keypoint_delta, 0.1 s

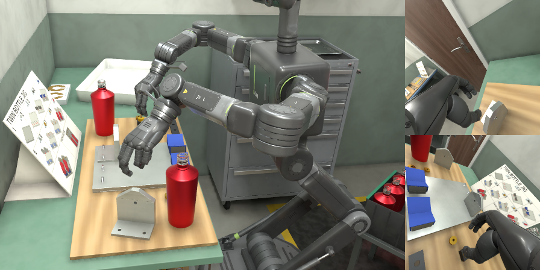R -168 628 1386, 0 100 0, -63 0 -78, 40, tips 15 19 124, 24 74 125, 6 74 125, -10 40 66, -21 39 59. L -147 560 883, -14 99 -5, 59 13 80, 34, tips 15 -22 124, 23 -71 126, 6 -71 125, -10 -40 66, -21 -39 60. Base. Camera 762, 2 46 89, 100 -5 0

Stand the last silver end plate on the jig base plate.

R500500500502500504496500497t500500500i500500500m500500500r500500500l500500500 L494513503505498511515503494t500500500i500500500m500500500r500500500l500500500 B500500500
